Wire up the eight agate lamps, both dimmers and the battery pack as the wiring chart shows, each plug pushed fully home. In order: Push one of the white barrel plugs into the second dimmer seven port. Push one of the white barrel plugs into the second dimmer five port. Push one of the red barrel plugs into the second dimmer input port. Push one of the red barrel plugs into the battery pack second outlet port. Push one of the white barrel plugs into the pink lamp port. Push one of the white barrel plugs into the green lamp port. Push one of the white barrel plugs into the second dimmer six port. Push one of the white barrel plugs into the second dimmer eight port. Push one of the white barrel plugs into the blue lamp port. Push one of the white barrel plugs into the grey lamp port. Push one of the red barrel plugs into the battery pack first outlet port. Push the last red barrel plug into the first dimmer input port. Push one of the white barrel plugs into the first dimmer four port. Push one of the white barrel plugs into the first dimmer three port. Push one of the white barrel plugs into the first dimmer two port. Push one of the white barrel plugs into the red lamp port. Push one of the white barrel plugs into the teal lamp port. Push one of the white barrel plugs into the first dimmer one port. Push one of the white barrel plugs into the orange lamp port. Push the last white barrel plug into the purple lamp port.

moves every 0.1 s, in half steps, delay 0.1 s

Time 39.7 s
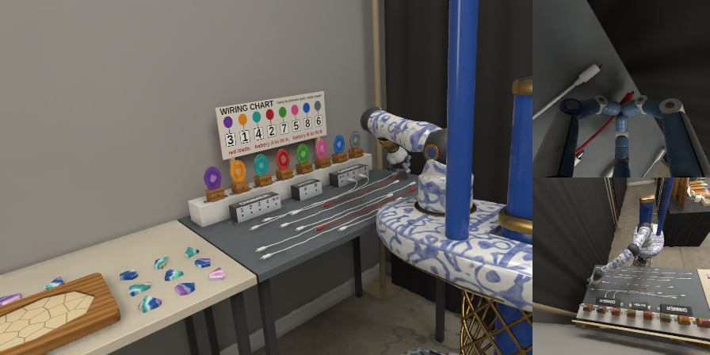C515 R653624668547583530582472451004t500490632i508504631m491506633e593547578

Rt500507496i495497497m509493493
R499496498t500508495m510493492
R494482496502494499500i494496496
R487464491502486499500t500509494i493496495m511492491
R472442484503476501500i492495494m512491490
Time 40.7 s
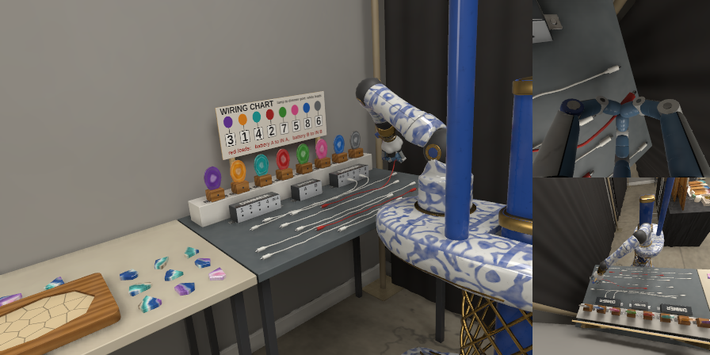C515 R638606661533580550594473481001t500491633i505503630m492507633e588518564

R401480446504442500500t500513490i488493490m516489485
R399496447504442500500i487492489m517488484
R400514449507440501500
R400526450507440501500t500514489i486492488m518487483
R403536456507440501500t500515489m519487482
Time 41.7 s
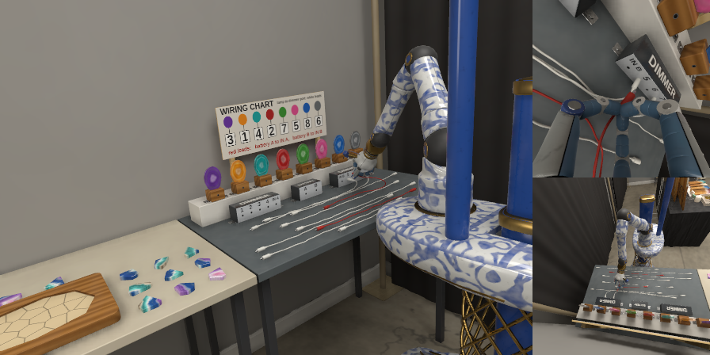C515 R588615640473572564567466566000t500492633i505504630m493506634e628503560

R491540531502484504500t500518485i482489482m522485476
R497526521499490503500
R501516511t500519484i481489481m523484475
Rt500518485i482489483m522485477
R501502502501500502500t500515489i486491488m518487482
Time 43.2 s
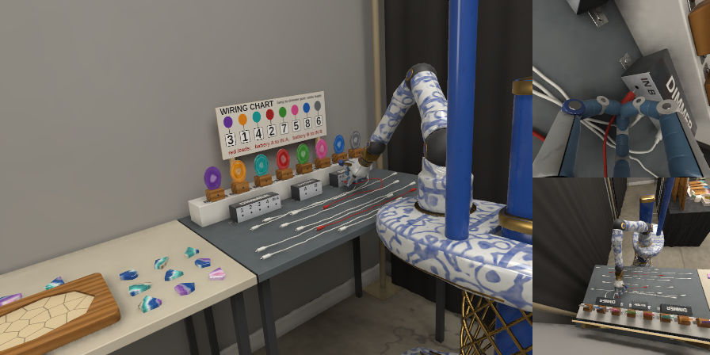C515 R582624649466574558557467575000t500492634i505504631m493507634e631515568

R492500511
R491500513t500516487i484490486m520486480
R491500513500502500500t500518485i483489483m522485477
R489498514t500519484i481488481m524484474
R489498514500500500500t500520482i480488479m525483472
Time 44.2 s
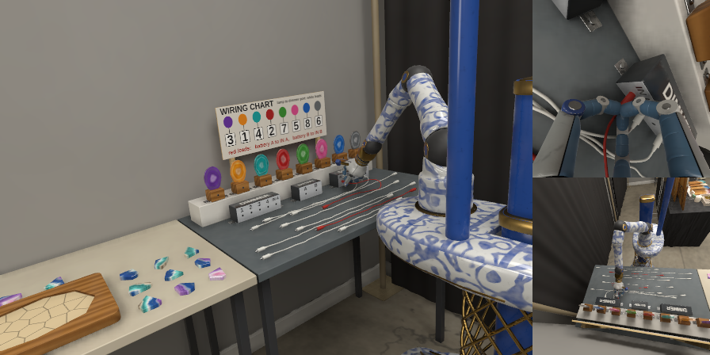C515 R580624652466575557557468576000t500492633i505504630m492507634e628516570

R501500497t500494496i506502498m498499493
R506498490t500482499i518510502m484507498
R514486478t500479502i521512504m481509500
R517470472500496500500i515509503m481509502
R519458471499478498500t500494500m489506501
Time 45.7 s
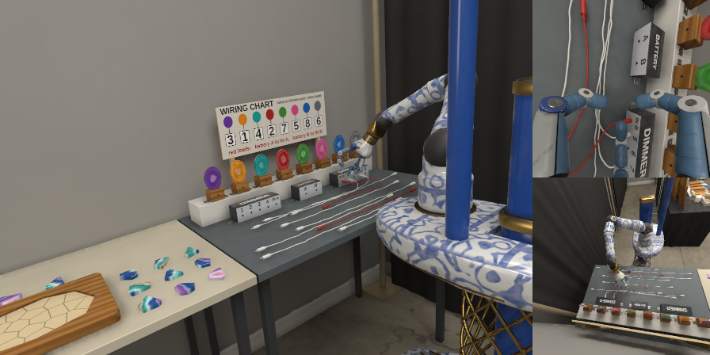C515 R576603628440579514477466591042t500472632i525515632m475514633e660521561

R455502448498442496500
R455508448498442496500
R456514450498442496500
R456522455497444495500e455542540
R458528463499446494500
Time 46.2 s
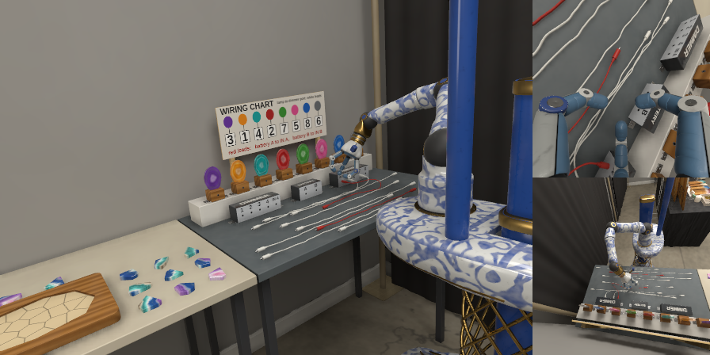C515 R564604613444581483433469567042t500472632i525515632m475514633e653529569

R463536474500456496500
R469540482499468498500
R480530490499480498500
R489516496499490498500
hold
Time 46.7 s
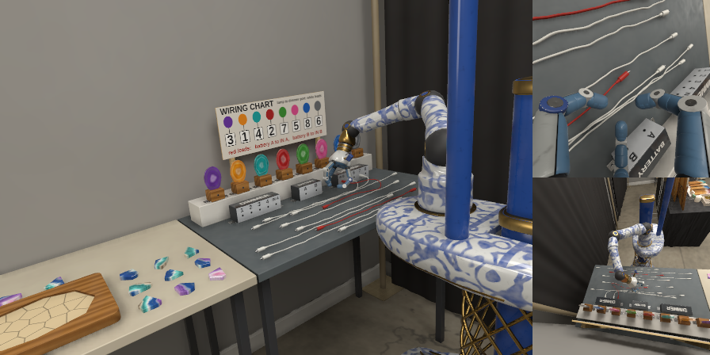C515 R556613606457583464413472540042t500472632i525515632m475514633e641539577

hold
R501500502502500499500
hold
R499500498t500503500i498499500m502499500
R494506492t500508500i493496500m507496500
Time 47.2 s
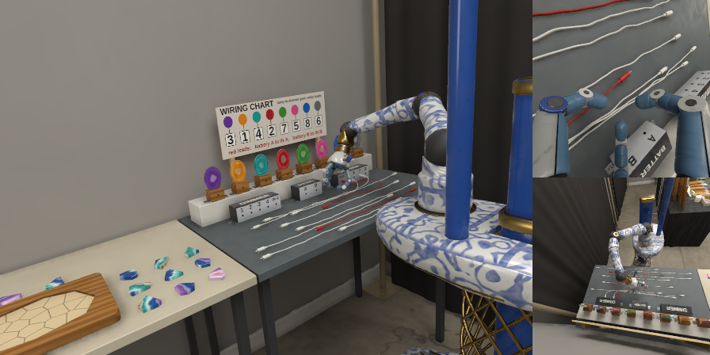C515 R555614606458583464412472538041t500472632i525515632m475514633e640539577

R490514485t500511500i490494500m510494500
R483524475t500504500i495497500m505498500
R479528470t500502498i494497497m506497496
R478532468t500498500i499499500m502499500
R482532471t500502501i497498501m503498501
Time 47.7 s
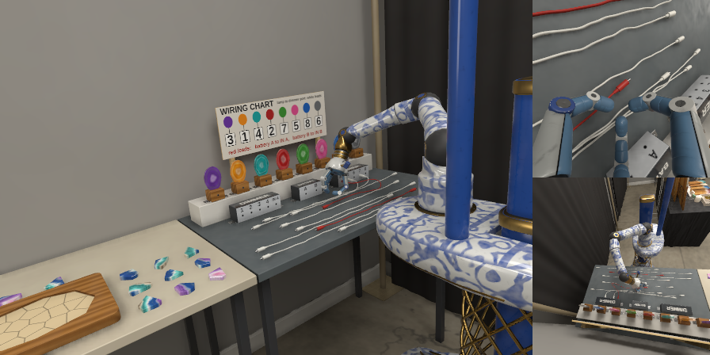C515 R551619601458583464412472538021t500481631i516509631m484509631e639540578

R485532478m501499502
R489530486t500501499i498499499m502498499
R493528490t500509495i489493492m512493492
R497524493t500502500i499500500m500500501
R498518496t500503500i496498499m503498499
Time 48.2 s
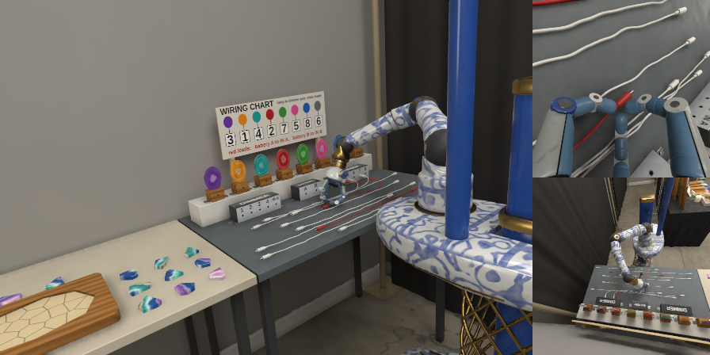C515 R548627596458583464412472538007t500486630i509505629m491505629e638543579

R497512499t500497503i505503504m494503504
hold
hold
Rt500498502m498502501
Rt500498502
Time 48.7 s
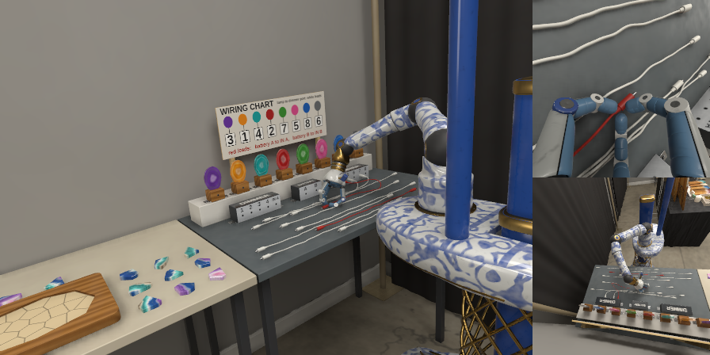C515 R548629596458583464412472538014t500485632i513508632m487507632e637544579

hold
R501506497t500504501i496498500m504498500e506508499
R501510497t500505500m504497500e505516502
R499512498t500505500i496498500m504497500e503510501
R498514501t500505500i500499500m504497500e503510501
Ri501499500m499499500e501510502
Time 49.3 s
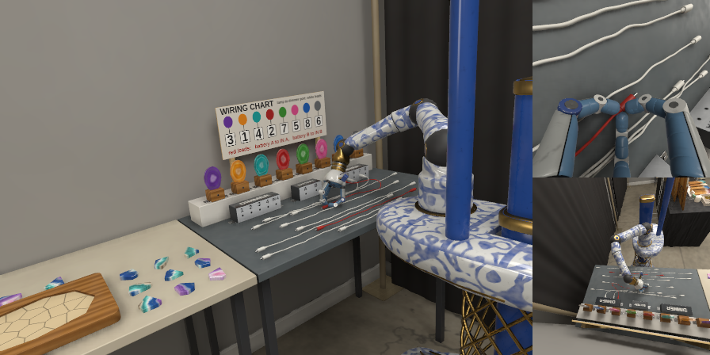C515 R548629596458583464412472538008t500490632i511508633m490506633e637545579

R499514498t500503498i495496497m504496497
Ri494495497m504495496
hold
R497508499498500501500
R497502499
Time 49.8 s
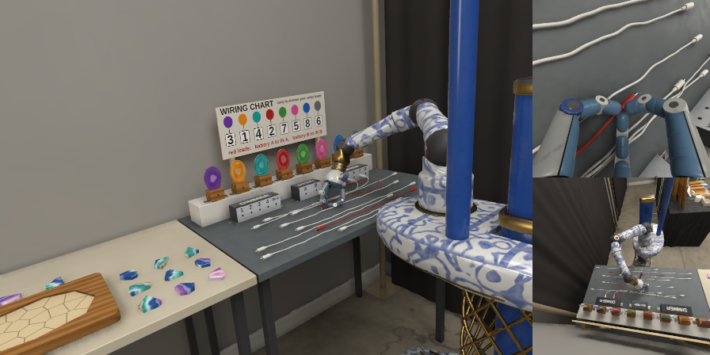C515 R548630596458584465412472538006t500491632i511507631m491507632e638545579

R499494498
R499486498t500504498i495497498m506495496
R501476502
R504468505t500506497i496498498m507495495
R507470505t500506496i496498498m508494494
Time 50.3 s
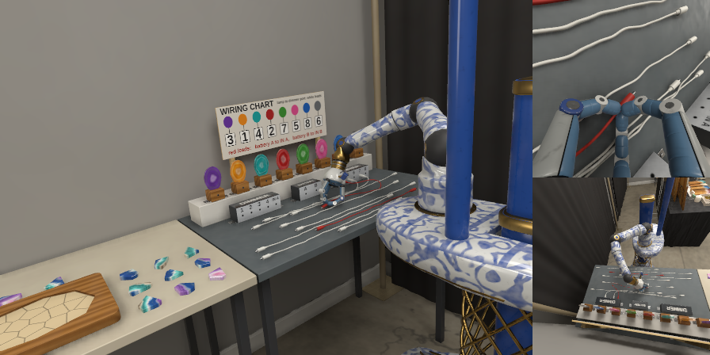C515 R548627596458583464412472539002t500491633i507504630m492506633e638544579

Rt500507495i496497497m509493493
Rt500507495i495497497
Rt500508495i495497496m510492492
Rt500508494i494496496m511492491
R501494502500506500500t500509494i493496495m512492490
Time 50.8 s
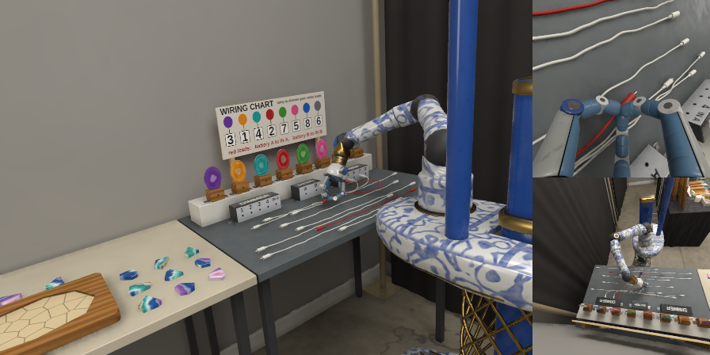C515 R549623597458583464412472539001t500491633i506504630m492506633e639541578

R503486505500516500500
R505478511501530502500t500510493i492495494m513491489
R508470516502544504500t500511492i491494493m514490488
R510468520500554504500
R511470519499556503500i490494492m515489487
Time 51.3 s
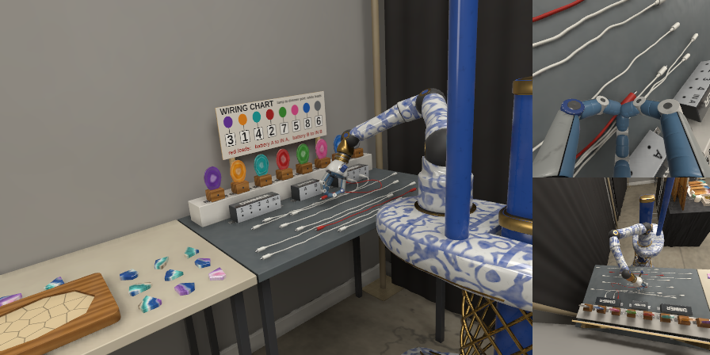C515 R549619599450583474422471555001t500492633i506504630m492507633e644535575

R511476523499554503500t500512491i489493491m516489486
R510480524502554504500m516488485e510448471
R510486526502556504500t500513490i488493490m517488484
R510494526501556502500t500514489i487492489m518488483
R509502527499554503500i487492488m518487482
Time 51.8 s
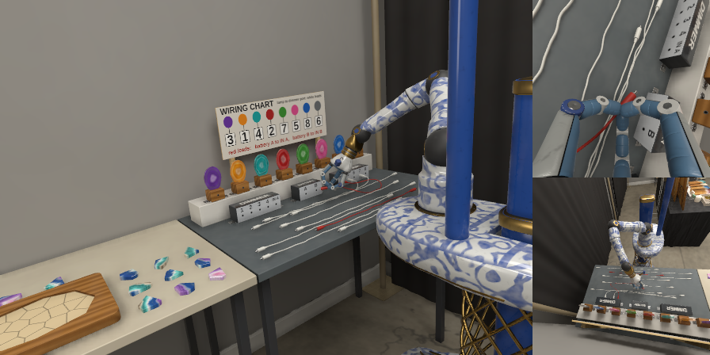C515 R552613606441581502460469586000t500492633i505504630m492506634e647520567

R505508529502554504500t500515489i486492488m519487482
R503514530501556502500t500515488i486491487m519487481
R499518530501556502500t500516487i485491486m520486480
R495524531501556502500t500516487i484490486m521486479
R492528530503556501500
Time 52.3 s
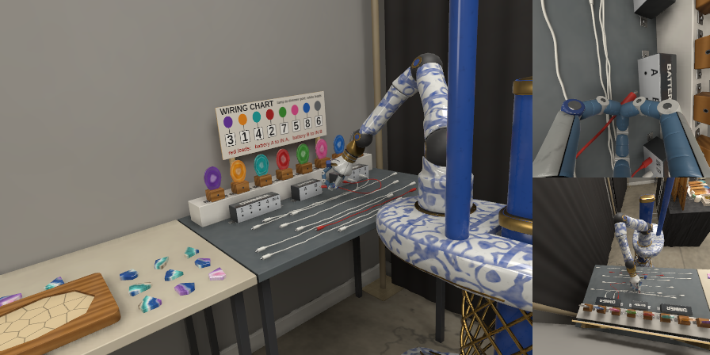C515 R553615615447579530507469595000t500492633i505504630m493507634e630506562

R492528529503552501500t500517486i483490484m522485477
R491528527503548501500
R493524523502538499500t500518484i482489482m523485475
R494516514501526497500
R496510506501514497500t500519484i481488481m524484474
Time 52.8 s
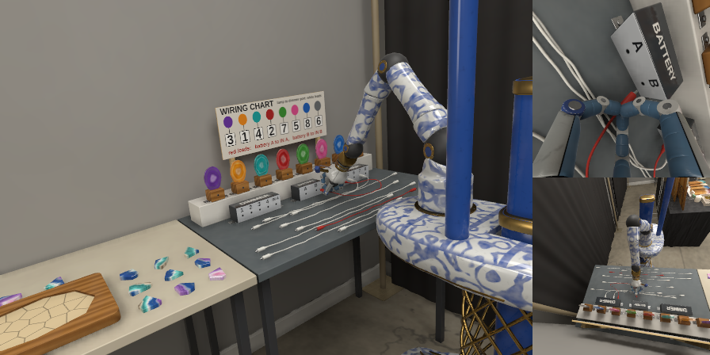C515 R551622623462578550547470583000t500492633i505504630m493506634e603504559

R496506502502506499500t500518485i482489483m523485476
Rt500515489i486491488m519487482
R499502498
Rt500515488m519487481
hold
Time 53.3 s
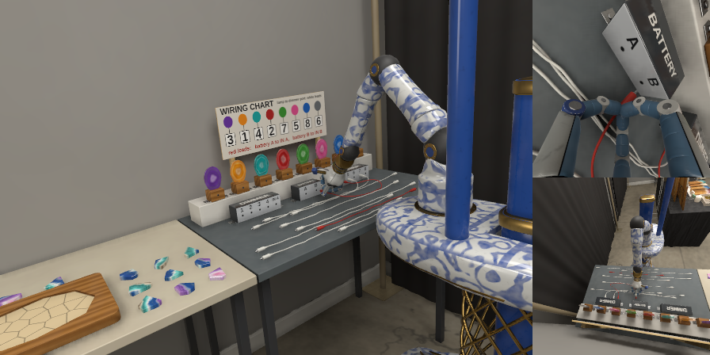C515 R551624624466578553553469579000t500492634i505504630m493507634e598505558

hold
R493500503
R488502508
R488502512
R491500513
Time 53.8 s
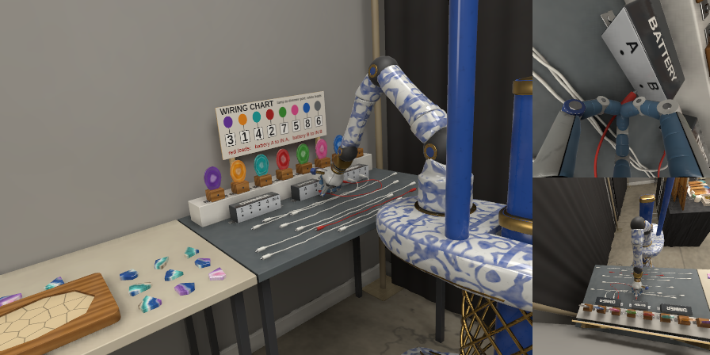C515 R549624625466578553553469579000t500492634i505504630m493507634e597506559

R491500513
R492500511
R492500511
R492498511t500516487i485490486m520486480
R491500513t500518485i483489484m522485477
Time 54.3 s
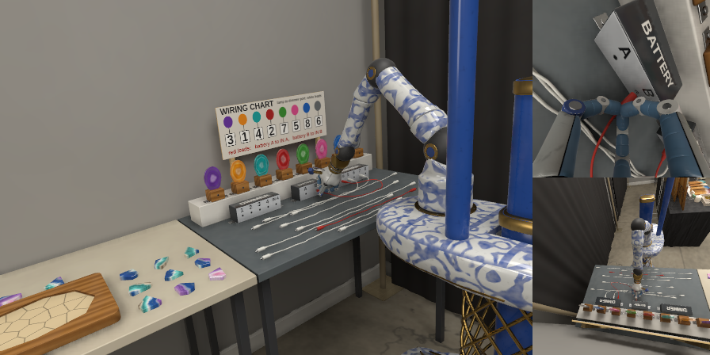C515 R547624627466578553553469579000t500492634i505504630m493507634e595507559

R491500513t500519483i481488481m524484474
R489498514t500520482i480488480m525483472
R490498516
hold
hold
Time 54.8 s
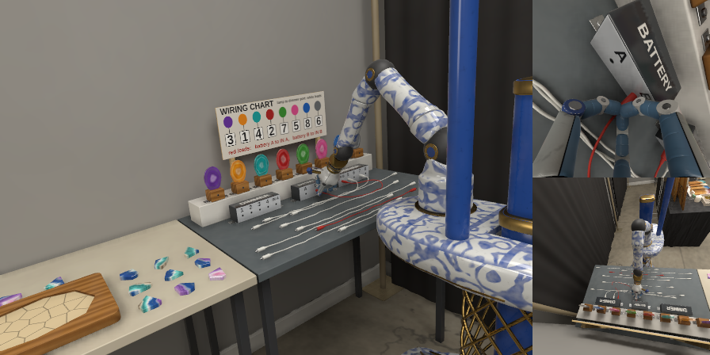C515 R546624629466578553553469579000t500492634i505504630m492506634e594508560

hold
R496500506t500517485i483490483m522485476
R499500503t500503493i497497494m508493488
R503500496t500487499i514507501m490504497
R506498490t500481501i520511503m483508499
R515486480t500479503m480510501
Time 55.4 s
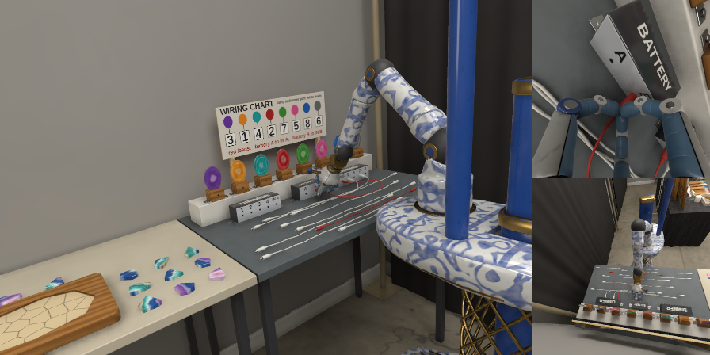C515 R547625628466578553553469579010t500486632i511506629m489507630e595508560

R518470473500498500500t500489501m489506501
R521448465499482498500t500497500
R518432460499464498500t500501499
R498434454498452496500t500501499
R468446449498446496500
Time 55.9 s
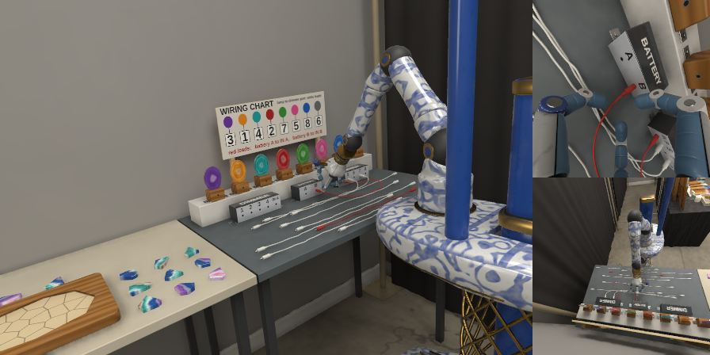C515 R551613620459578547539468587042t500471633i525514633m475515632e606499555

R438460441498442496500
R421468438497442499500
R412476438497442499500
R410482437497442499500
R407486436499440498500
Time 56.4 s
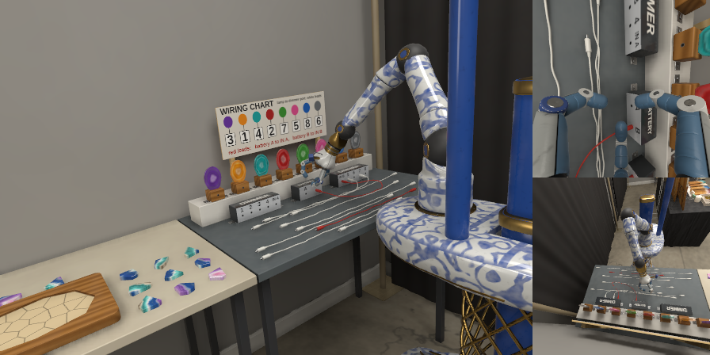C515 R533604603444580522491468594042t500471633i525514633m475515632e619499556

R406490434499440498500
R406498434497442499500
R408504433497442499500
R409510435499442498500
R409514435499444498500e431574536
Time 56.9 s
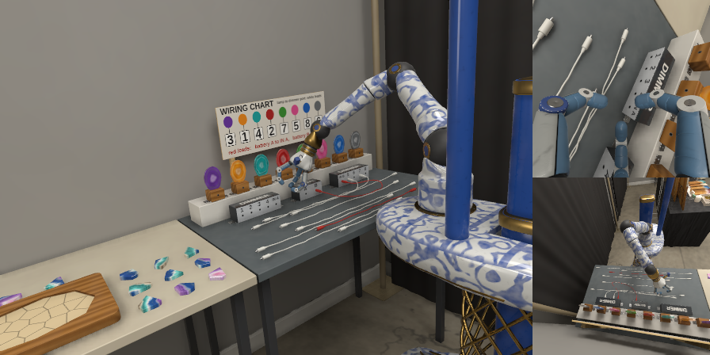C515 R508603585443582490443470577042t500471633i525514633m475515632e613512567

R414522442498446496500e423580529
R421530452499450498500e418582519
R440536467500462500500
R460538482500476500500
R479528493500488500500
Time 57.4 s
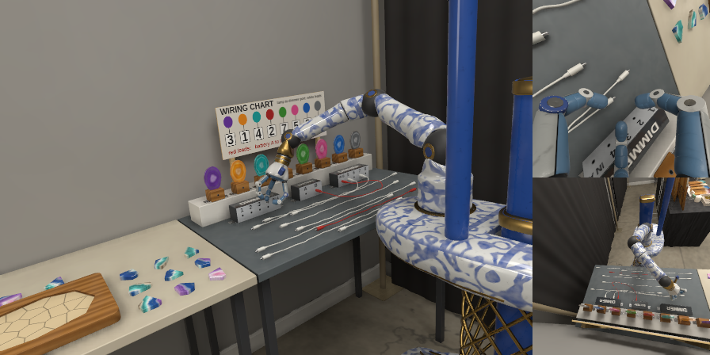C515 R489610572455583468416472546042t500471633i525514633m475515632e594531573

R490516498500494500500
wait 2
R500500500
hold
R499500498t500503500i497499500m502499501
R494506492t500509500i493496500m507496501
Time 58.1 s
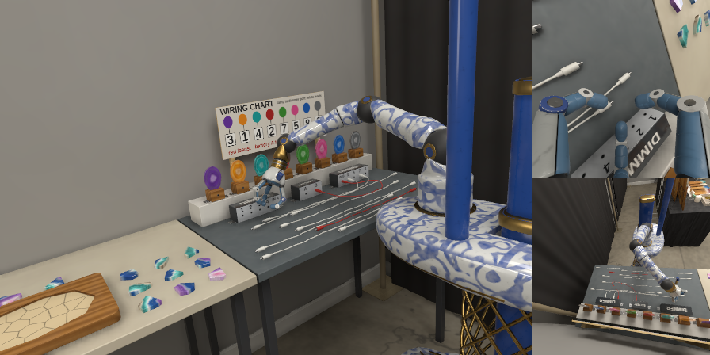C515 R487614572456583466414472543042t500471633i525514633m475515632e589536574

R489514486t500512500i489494500m510494500
R481524478500498500500t500500499i498498498m502499498
R478528473t500505496i490494493m510494493
R477532471500496500500t500501500i497498500m504498500
R479532475m502499502
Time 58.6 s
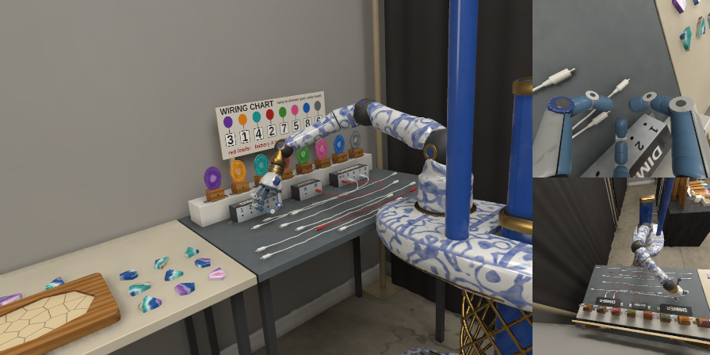C515 R483618567456583465414472542023t500479631i516509630m483510630e585539573

R484532481t500502502m500500503
R489530487t500504498i494497497m506496497
R493526490t500511493i485492489m515491489
R495524494t500500501i501501501m499500501
R496518497
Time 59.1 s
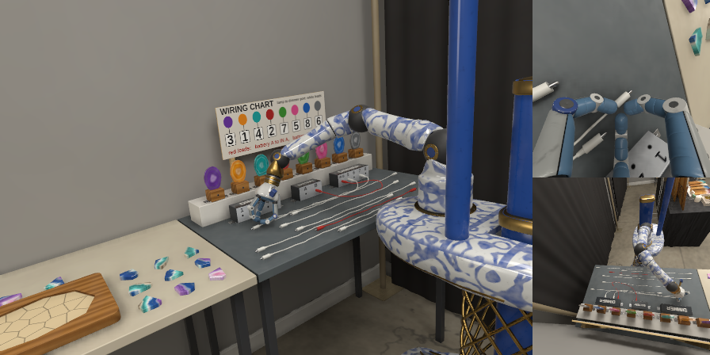C515 R479626562457583464413472541005t500487629i508505628m492505628e580544571

R500512500
hold
hold
R500502500m498501501
hold
Rt500502500i498499500m501500501
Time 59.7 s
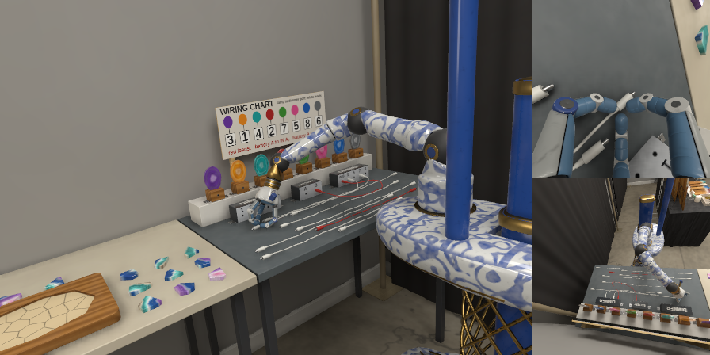C515 R479629562457583465413472541014t500485632i514508632m487507632e580545571

R501506497t500505500i496497500m503498501
R501510497
R501512497t500504500i496497500m503497500
R501514497t500499500i500499500m504497500
Rt500500499i499499500m500499500
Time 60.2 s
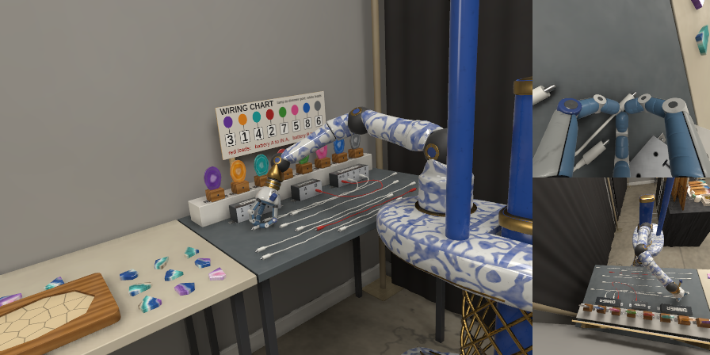C515 R479629562457583465413472541008t500488633i512507633m491507633e580545571

Rt500503498i495497497m504496497
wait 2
R499506498m503496497
R499498498
R499490498500498500500
R502480499i498499500m504496497
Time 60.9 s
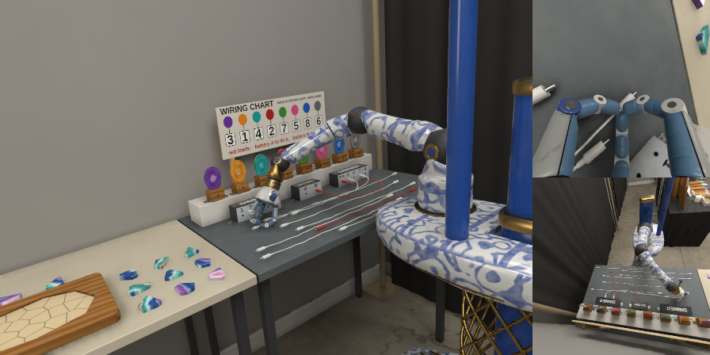C515 R479629562457583465413472541005t500489632i509505631m491506632e580545571

R505470502t500504498m505496496
R506466504i497498498e512484503
R504478505t500505497i496497497m506495495e508492503
Ri495497497m507495495e501500502
R500498500t500506497m507494495
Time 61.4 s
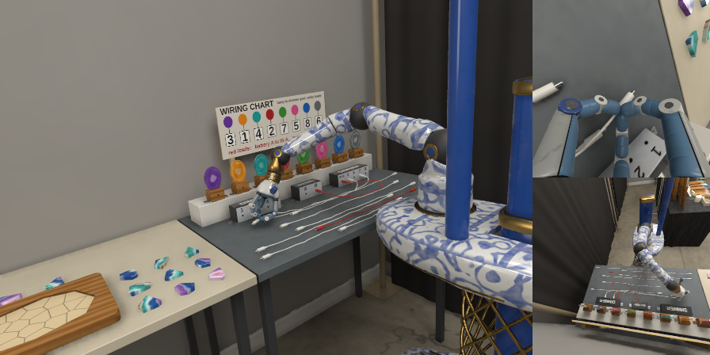C515 R480623563457583465413472540002t500490632i506503629m492506632e582541572

Ri496498498m508494494
Rt500507496i495497497m509493493
Rt500508495i494497496m510492492
R504490503500502500500i493496495m511492491
R508472507500508500500t500509494m512491490
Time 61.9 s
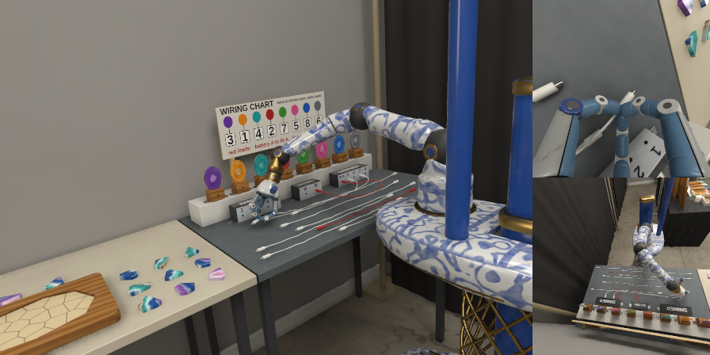C515 R480623563457583465413472540001t500491632i506503630m492506633e582541572

R519452517500516500500i492495494
R534432530499524503500t500510493i491495493m513490489
R554428547499532503500
R572436567500540504500t500511492i490494492m514490487
R585446579500544504500t500512491i489494491m515489486e594430492
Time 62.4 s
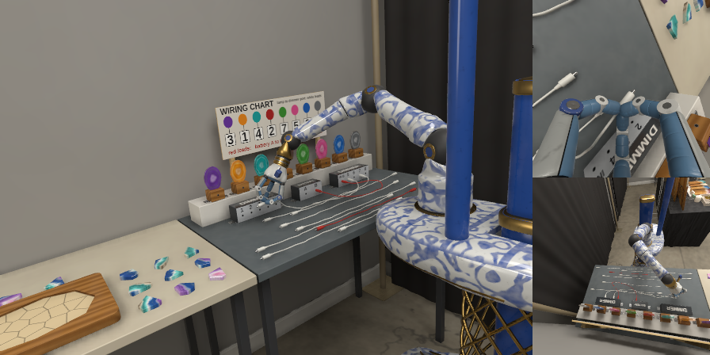C515 R489608571449582475424471558001t500491633i505503630m492506633e592528572

R591452583499546503500m516489486e592436484
R591456583499546503500t500513491i488493490m516488485e584442477
R592460584499546503500t500513490i487493489m517488484e577446471
R592464584501546502500t500514489m518488483e567450468
R593468586501546502500i486492488m518487482
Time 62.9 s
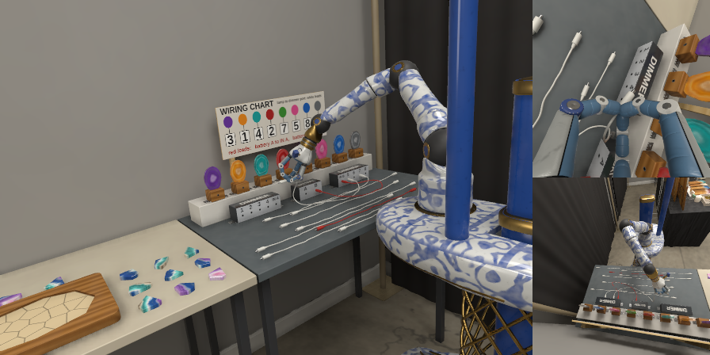C515 R513596594440580499456468584001t500491633i505503630m493507633e616511567

R593474586500546504500t500515489i486492487m519487482
R595480587500548504500t500515488i485491486m519486480
R595486587501548502500t500516488i484491486m520486480
R593492586501546502500t500516487i484490485m521485479
R594498588502546504500i483490484m521485478
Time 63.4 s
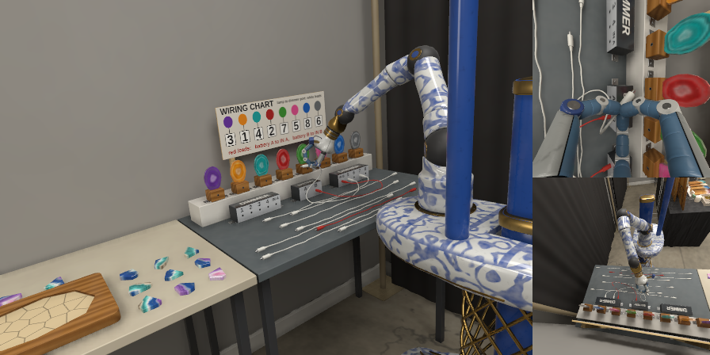C515 R538590617443578524495467594000t500491633i505503630m493507634e628501558

R595502590502546504500t500517486
R595506590501546502500t500518485i482489482m523484476
R594508588501546502500m523484475
R581518590502546504500t500519484i481489481m524484474
R561532588502544504500i480488480
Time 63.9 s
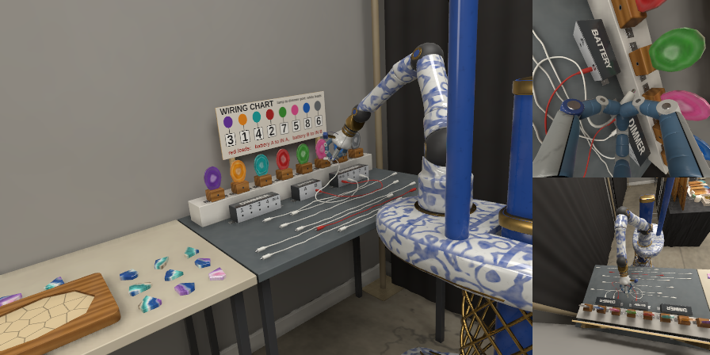C515 R563591642455576546535468588000t500491633i505503630m493507634e631500556

R531546578501536502500
R508550563502526499500
R494542543502516499500
R490530525502510499500
R493518512502506499500
